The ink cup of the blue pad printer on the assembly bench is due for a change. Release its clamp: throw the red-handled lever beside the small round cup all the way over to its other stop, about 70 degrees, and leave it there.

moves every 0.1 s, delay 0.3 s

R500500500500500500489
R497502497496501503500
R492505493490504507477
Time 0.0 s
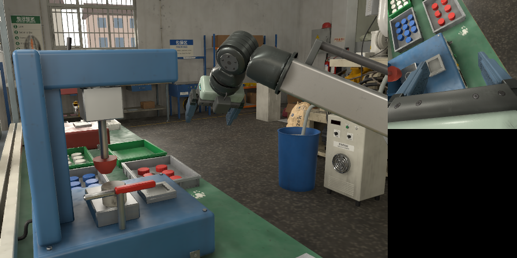C512 R509538455476569568597513521094e544508407

R486509489484508511500
R480512485480511514474
R477514482478514516500
R475516481477515516500
R475517481477515514500
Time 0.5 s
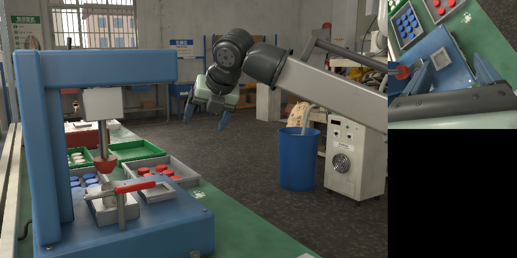C512 R505541452472577557596528509073e542507409

R476517481477515512500
R476518481476516512500
R476519482475517511500
R479520484475516509500
R481520485475516508500
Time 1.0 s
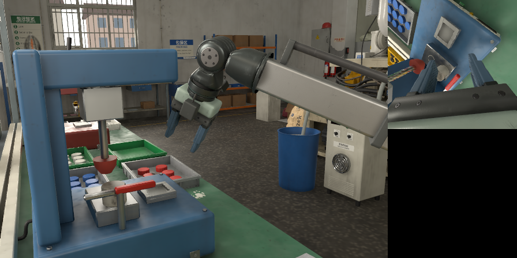C512 R491550441463588530582546465060e535508414

R484518487475516506500
R487516489474516505500
R490513492477514504500
R493510494482510503500
R496506496488506501500
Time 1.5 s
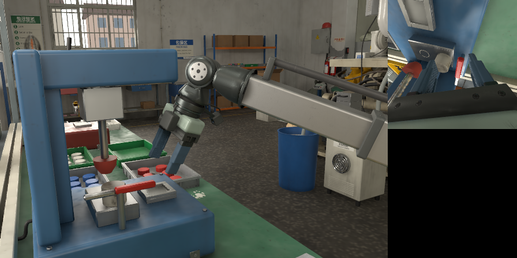C512 R481560432455589500558529423060e528516422

hold
hold
R499500500500500500490
R495502496500501500500
R490504492
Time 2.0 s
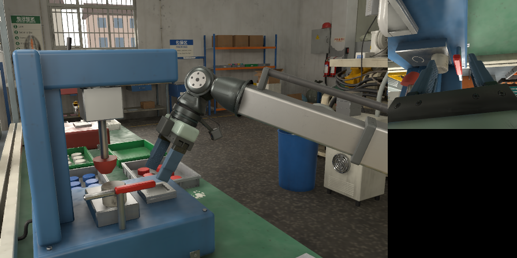C512 R478564430452586485546510412060e527522428

R487507491499501500500
R487512492498501500500
R488517493497500499500
R490518494496500498500
R492516495496500498500
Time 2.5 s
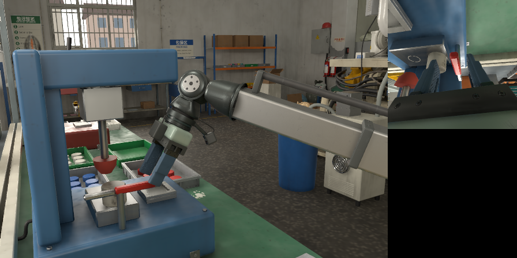C512 R474566427452586485544509411050e524523426

R494511496496500498460
R496508497497500498460
R498504498498500499460
R500502499499500500467
hold
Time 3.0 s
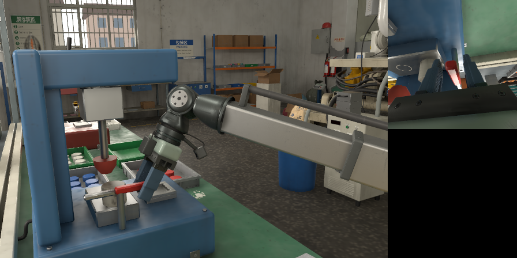C512 R469574424455587479544501410037e518530426

hold
R501500499500505500500
R502500497500510500500
R502500495500515500500
R502500494500518500500
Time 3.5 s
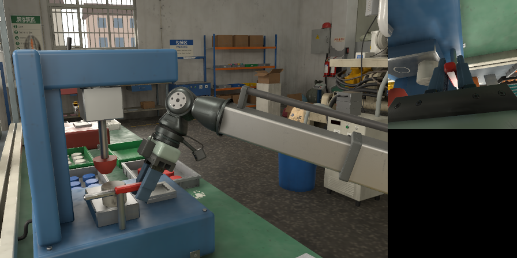C512 R469575423455586478544500410020e517531426

R502500493500519500500
R501500493500519500500
R501500493500519500500
R500500493500519500500
R500500493500519500500
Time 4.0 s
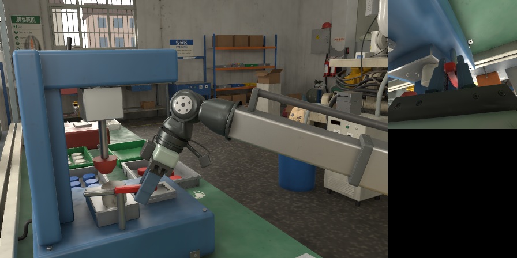C512 R470575420450587493514500401020e521532416

R499500493500519500500
R499500493500518500500
R498500493500519500500
R497500493500519500500
R497500493500518500500
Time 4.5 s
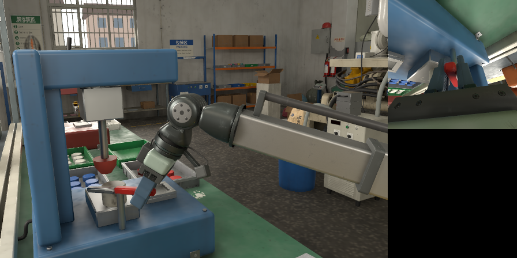C512 R470575416451587511477500403020e521532404

R496500493500519500500
R496500494500519500500
R496500495500516500500
R497500496500512500500
R498500497500509500500
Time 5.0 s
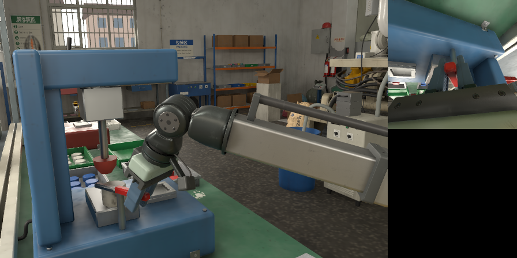C512 R468575413459587528443500418020e516532392

R498500497500506500500
R499500498500504500500
hold
hold
R499500497500503500540
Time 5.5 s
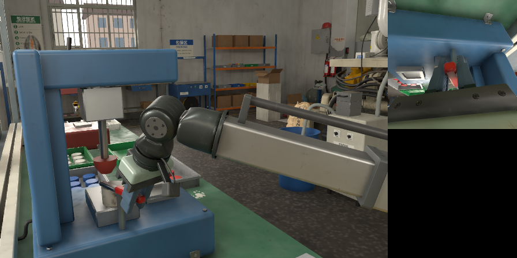C512 R467575412464586535430500428021e512532386

R499499497500503500540
R499498497500502500540
R500498496500502500540
R501498498500502499540
R501497499500501499540
R503492497500501500540
R506485494500501500540
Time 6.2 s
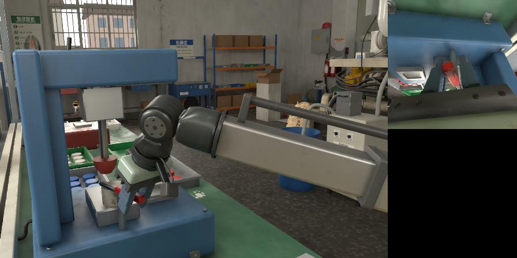C512 R467575411464586535429500429034e512531385

R510474490500500500533
R513466486
R515464484
R515464485
R511471488
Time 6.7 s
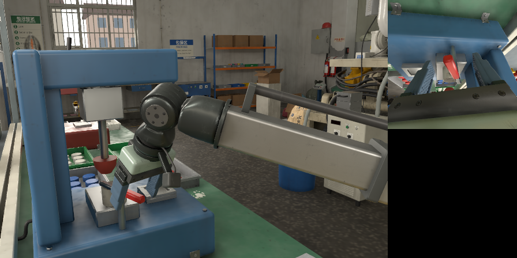C512 R470567408465587536428500430079e514525382

R508479491
R504489496
hold
hold
R500501500
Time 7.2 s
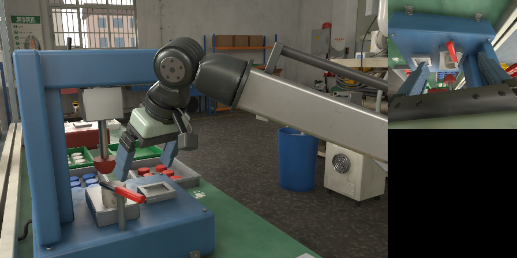C512 R477551401465587536429500430094e520510376

hold
hold
hold
hold
hold
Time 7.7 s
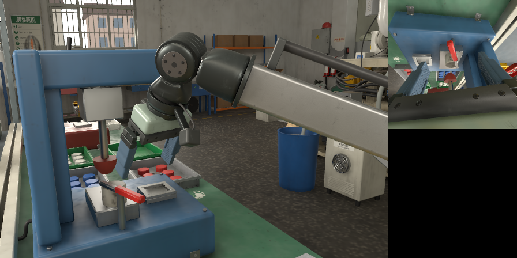C512 R477550401465587536429500430094e520509376

hold
hold
hold
hold
hold
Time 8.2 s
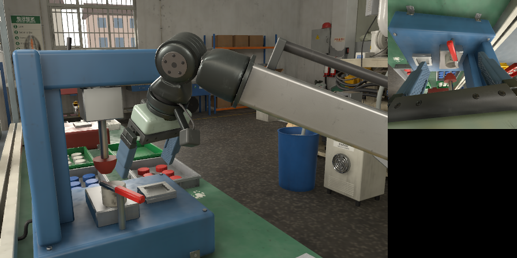C512 R477550401465587536429500430094e520509376

done
